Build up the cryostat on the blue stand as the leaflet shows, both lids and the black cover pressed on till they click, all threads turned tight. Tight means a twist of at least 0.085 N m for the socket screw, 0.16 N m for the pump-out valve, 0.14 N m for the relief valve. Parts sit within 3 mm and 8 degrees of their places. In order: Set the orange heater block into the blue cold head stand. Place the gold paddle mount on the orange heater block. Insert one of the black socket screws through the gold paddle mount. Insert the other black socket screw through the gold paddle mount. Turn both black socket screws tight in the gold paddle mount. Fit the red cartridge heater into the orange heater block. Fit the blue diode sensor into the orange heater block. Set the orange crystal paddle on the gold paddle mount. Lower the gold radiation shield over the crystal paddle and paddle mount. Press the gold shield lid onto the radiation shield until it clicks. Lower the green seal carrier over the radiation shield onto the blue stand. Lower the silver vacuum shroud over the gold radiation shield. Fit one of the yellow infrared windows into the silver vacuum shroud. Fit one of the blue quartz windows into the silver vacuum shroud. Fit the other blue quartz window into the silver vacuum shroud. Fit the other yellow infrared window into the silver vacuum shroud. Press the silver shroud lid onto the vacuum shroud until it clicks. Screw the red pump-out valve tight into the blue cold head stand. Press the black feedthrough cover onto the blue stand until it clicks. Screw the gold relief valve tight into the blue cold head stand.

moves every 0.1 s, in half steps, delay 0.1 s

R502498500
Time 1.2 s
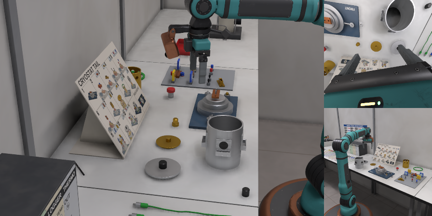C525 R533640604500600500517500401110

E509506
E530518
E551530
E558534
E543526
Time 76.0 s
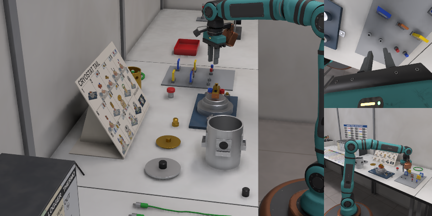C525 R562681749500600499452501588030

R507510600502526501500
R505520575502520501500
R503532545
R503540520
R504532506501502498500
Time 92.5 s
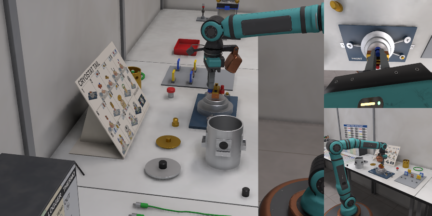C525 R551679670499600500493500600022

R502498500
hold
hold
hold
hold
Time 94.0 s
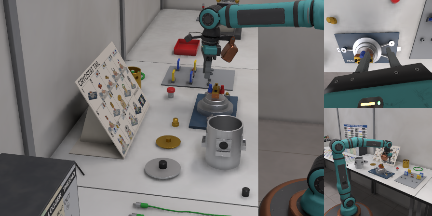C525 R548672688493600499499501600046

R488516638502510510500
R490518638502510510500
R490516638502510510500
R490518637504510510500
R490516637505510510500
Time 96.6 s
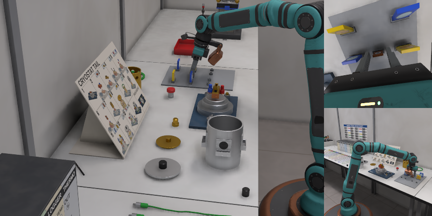C525 R540698761476597505519500598046

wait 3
R502496500
hold
hold
R502496498500500500460
R502496498500500500460
R502496498500500500460
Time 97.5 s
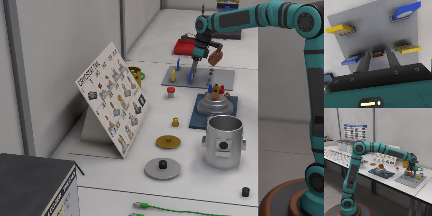C525 R540699761476597505519500598034

R502496500500500500473
hold
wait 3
R504476497
R505454493
R514436477
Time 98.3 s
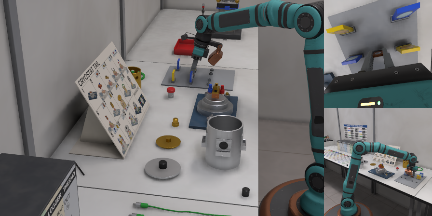C525 R540697761476597505519500598027

R526432452
R540440421
R547446393
R545452375
R540456366
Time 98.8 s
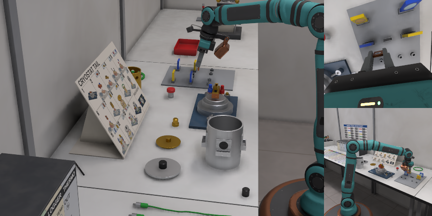C525 R547685748476597505519500598027

R531458364
R523458363498498500500
R518458362
R516456362
R515456361
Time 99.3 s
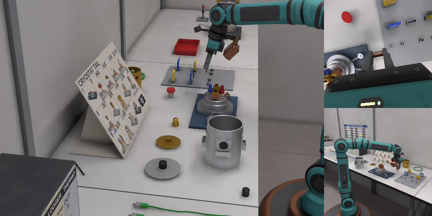C525 R552677720476597505518500598027

R515456361498500502500
R513456361
R513456363498498502500
R511452364
R512452370500498502500
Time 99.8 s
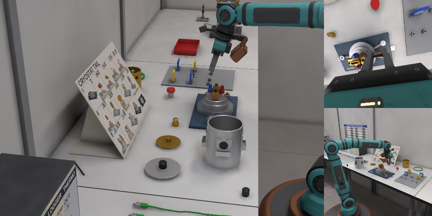C525 R555668691475597505518500598027

R509462384500500502500
R509478405
R505504438
R502524465
R501526486
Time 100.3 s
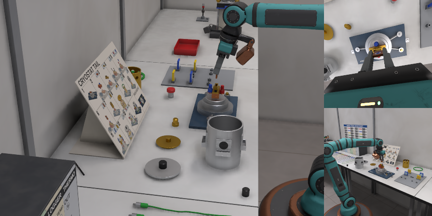C525 R556663670475597505518499598027

R503516495500502500500
R502502500
hold
hold
hold
hold
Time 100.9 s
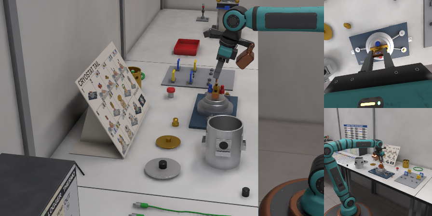C525 R556666669475597505519500598027

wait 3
R502508502
R502518502498500498500
R504522501
R502520500
R504516499
R502516500
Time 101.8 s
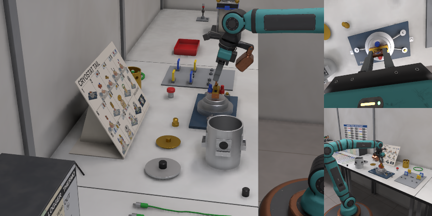C525 R556670670475597504519500598027

R502516500
R502514500
R502510500
hold
hold
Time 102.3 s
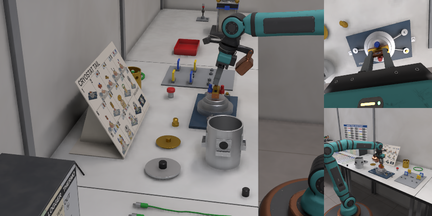C525 R556673670475597504519500598027

R502500500500500500511
hold
hold
hold
hold
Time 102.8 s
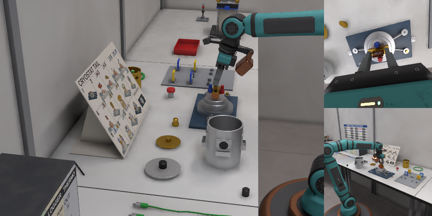C525 R556673670475597505519500598038

hold
R502478500
R502458500
R495444505500496498500
R484446511500492498500
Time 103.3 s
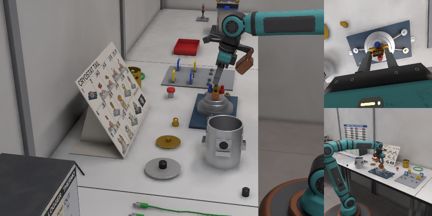C525 R556671670475597504519500598038

R458466526497484494500
R434488542496478490500
R409506556496474488500
R395512565496472486540
R389512569499474486540
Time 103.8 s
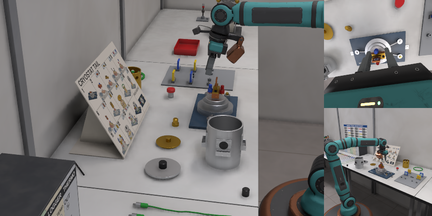C525 R547665675480598500508501600038

R386510572500476486540
R386508571502478488540
R385504572502480490524
R385504570503482490500
R385502569503484492500
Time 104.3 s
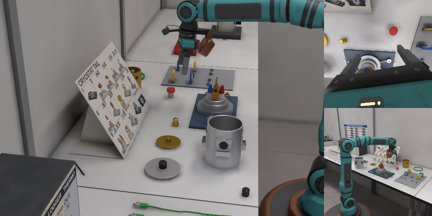C525 R522667690490599497490502599105

R384504570503486492500
R384502569503488494500
R384502571503490494500
R383500569503490494500
R383498570503490495500
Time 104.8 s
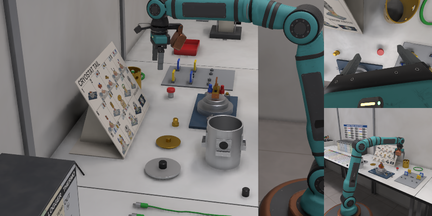C525 R497668706497600498480501598105

R387498565503492497500
R404504557502494499500
R425514545502496499500
R454528527
R478538513
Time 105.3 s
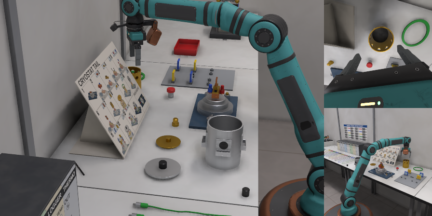C525 R475669719500600499474501597105

R495530503
hold
hold
hold
R501498498
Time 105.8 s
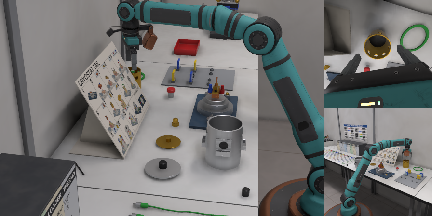C525 R472675721500600500474500597105

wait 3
R503496497
hold
hold
R501510496
R501526496
R501538496
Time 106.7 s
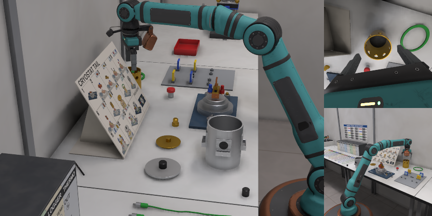C525 R472676721500600500474500597105

R501540498501502502500
R502538499
R502534499
R502524499500500500500
hold
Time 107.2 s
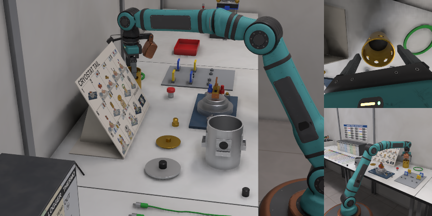C525 R472685720499600500475500597105

hold
hold
hold
R502496499500500500460
R502496499500500500460
R502496499500500500460
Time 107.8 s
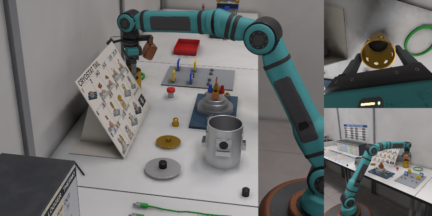C525 R472686720500600500475500597087

R502496499500500500490
R502496499500500500490
R502496499500500500490
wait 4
R505476497
R510456492
R530438479
R557430463500502500500
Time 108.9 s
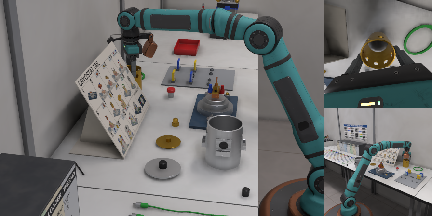C525 R472682720500600500475500597086

R582432449
R599434439500504500500
R605440436
R605440434
R606436435500502500500
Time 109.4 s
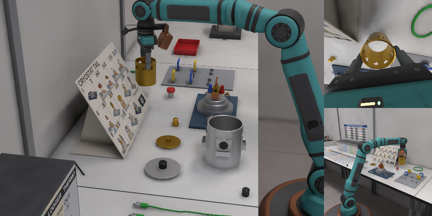C525 R490670709500600500476500597086

R604434435
R606434435
R606434434
R606434434500502500500
R606434434
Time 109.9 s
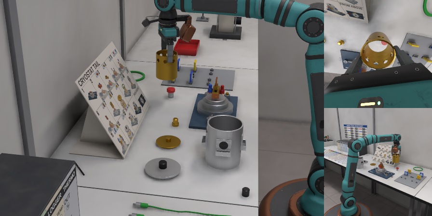C525 R512657696500600500477500597086

R607438434
R609442436498502498500
R611450435
R613460435
R617474433500502500500
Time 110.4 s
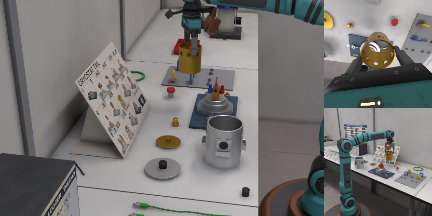C525 R534646682500600500479500598086

R616488435
R605502441
R586508451500500502500
R554508468
hold
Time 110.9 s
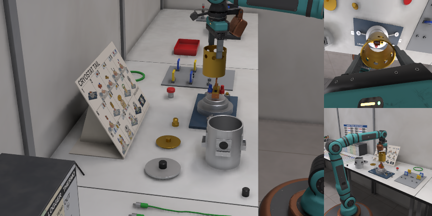C525 R555645670499600500480500598086

hold
hold
hold
R504496499
hold
hold
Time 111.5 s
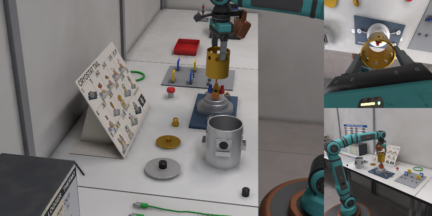C525 R557645669499600500479500598086

hold
R504496501
hold
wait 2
R502514498
R502532498
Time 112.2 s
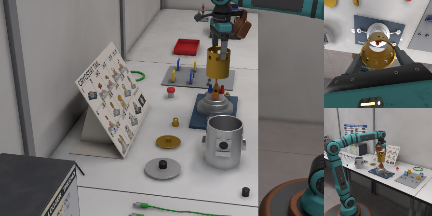C525 R557645669499600500480500598086

R502552498
R500558500
R500562500502502500500
R500562500
R502562500
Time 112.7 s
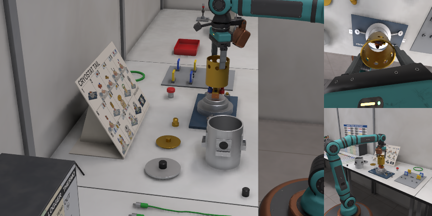C525 R557655669499600500480500598086

R502558500
R502548500
R502536498
R502524498
R502518498
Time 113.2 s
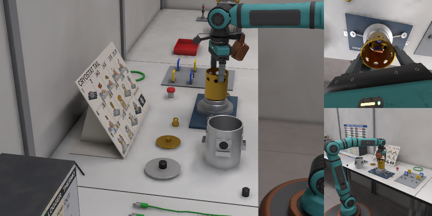C525 R557668669499600500480499598086

R502516500
R502514500
R502510500
hold
hold
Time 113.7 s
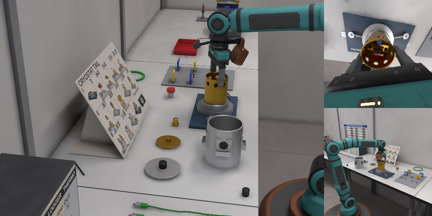C525 R557672669499600500480500598086

R502500498500500500511
hold
hold
hold
hold
hold
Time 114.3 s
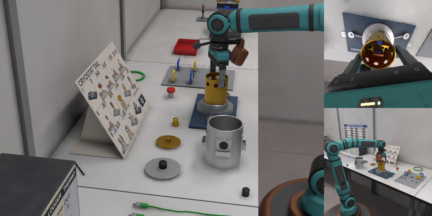C525 R557672669499600500480500598097

hold
hold
R500498500
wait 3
R502498500
hold
hold
R502476498
R500454498
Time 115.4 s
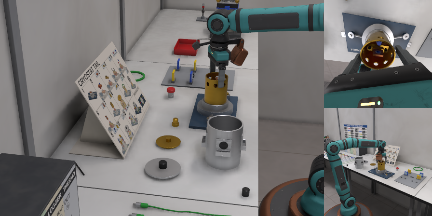C525 R557672669499600500480500598097

R494436491502498500500
R482434480502494500500
R460448455504488501500
R437468431506482501500
R422492410504478501500
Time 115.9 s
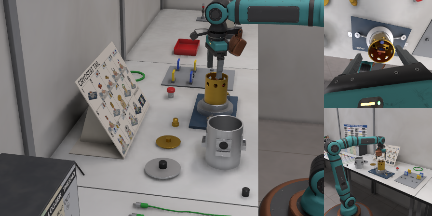C525 R553661665499600502476498597097

R414512399502476501460
R417530394498476499460
R420542391497478501460
R425554391496480500471
R428560391496480500500
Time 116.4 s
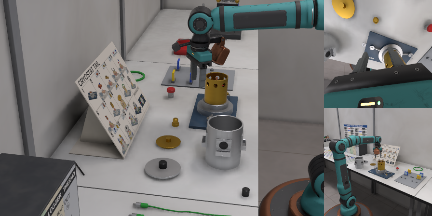C525 R535665644499600503461497592057

R428564391496482498500
R427564392496482498500
R427560393498484499500
R427558395497486501500
R433560404497488501500
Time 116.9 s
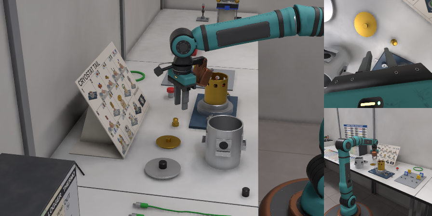C525 R520678622500600501449499586036

R443564419497490501500
R462564448
R480558473499496502500
R495538489
hold
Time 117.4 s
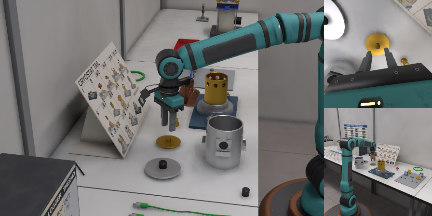C525 R510691609500600501444499583036

hold
R502498501500500500500
hold
hold
hold
R503512499
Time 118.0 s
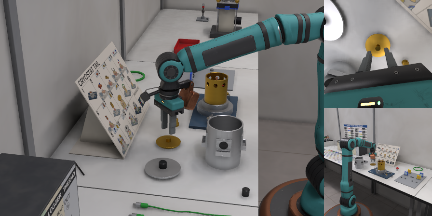C525 R510693608500600501444499583036

R503526499
R503538499
R502538501
R502536501
R502532501
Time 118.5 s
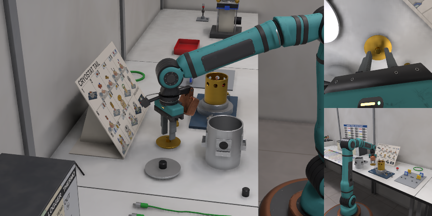C525 R510699608500600501444499583036

R503522499
hold
hold
hold
R500498500500500500464
hold
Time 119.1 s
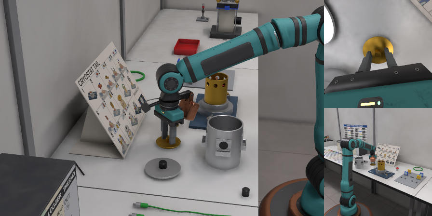C525 R510703608500600501444499583036

hold
hold
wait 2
R505476503
R509452508
R524424528
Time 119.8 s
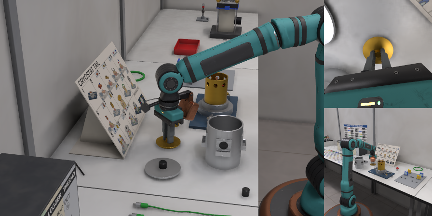C525 R510702608500600501444499583017

R541410550
R559406571
R566406581
R570408586501500498500
R569408587
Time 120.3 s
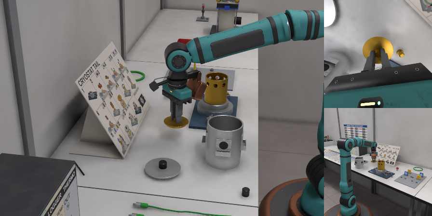C525 R518686619500600500444500583017

R569408587
R569408587
R573410588
R574414591
R576422595
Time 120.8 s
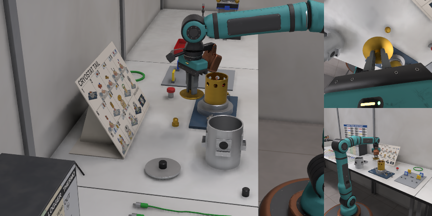C525 R532667637500600500444500583017

R578432599
R581450605
R583468606
R574490598
R562508580
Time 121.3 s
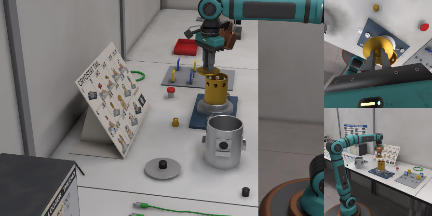C525 R548654658500600500444500583017

R541528554
R523538530
R511532512
hold
hold
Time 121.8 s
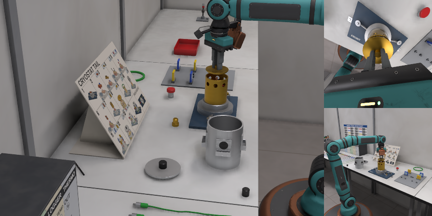C525 R557659669501600501444500583017

hold
hold
R503508499
R503516499
R503522499
R501518498
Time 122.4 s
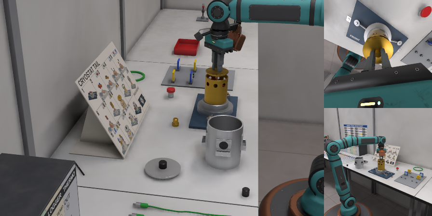C525 R557661669501600501444500583017

R501516498
R501514498
hold
hold
R503500499
